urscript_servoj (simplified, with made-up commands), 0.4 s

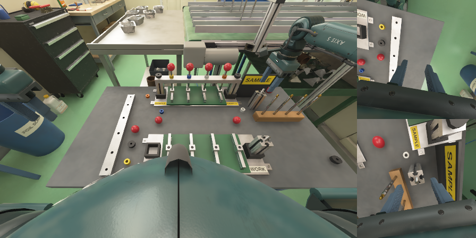R joints 100 49 -103 62 -82 88 -78, 565 -402 152, 0 0 -100, 100 1 0, 63. L joints 81 87 -57 126 104 -109 40, 310 370 231, 0 0 -100, 0 100 0, 41. Torso joints 356. Base. Head 0 52. Camera 105 0 477, 62 0 -78, 0 -100 0
right: servoj([1.7439, 0.8479, -1.7895, 1.0829, -1.4303, 1.5425, -1.3646])
right: rq_move(110)
left: servoj([1.4114, 1.5234, -1.0011, 2.1924, 1.8097, -1.9055, 0.7052])
left: rq_move(161)
set_torso([0.356])
set_base([0.000, 0.000, 0.0000])
set_head([0.0004, 0.8995])

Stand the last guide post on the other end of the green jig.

right: servoj([1.6572, 0.8432, -1.8355, 1.0803, -1.4274, 1.4188, -1.3675])
left: servoj([1.4100, 1.5247, -1.0021, 2.1933, 1.8085, -1.9033, 0.7043])
